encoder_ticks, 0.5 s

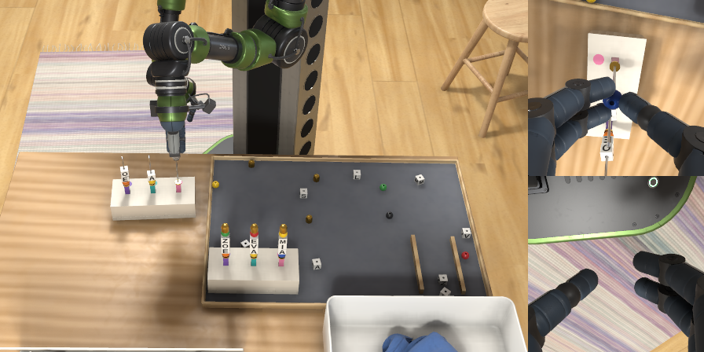R joints -20 -12 37 14 -64 10, 73 -199 505, 0 0 -100, 100 0 0, 27, tips 0 -23 145, 12 22 147, -12 22 147. L joints -6 6 117 -29 -94 -140, 517 225 991, -1 0 -100, 73 68 -1, 4, tips 0 11 145, 12 -9 146, -12 -10 146. Torso joints 684. Base. Camera 1283 1043 2102, -54 -42 -73, -63 78 2
1816,1909,2469,2208,1324,2157,27,0,-23,145,12,22,147,-12,22,147,1975,2121,3374,1718,978,451,4,0,11,145,12,-9,146,-12,-10,146,684,0,0,2048

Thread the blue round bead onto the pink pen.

1816,1909,2469,2208,1324,2157,27,0,-23,146,12,21,147,-12,21,147,1975,2114,3361,1718,996,461,0,0,8,143,12,-6,145,-12,-8,145,684,0,0,2048
